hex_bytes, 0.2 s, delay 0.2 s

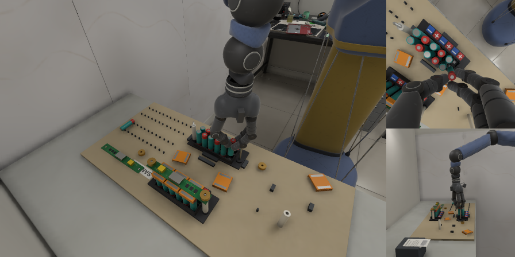R 95 419 393, 2 100 3, 100 -2 3, 2, tips 0 -14 176, 15 17 178, -15 3 175. Base. Camera 529, -3 67 74, 100 5 0

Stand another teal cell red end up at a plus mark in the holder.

7FF7FD843800800800FFF800800800800800800800800800800800800
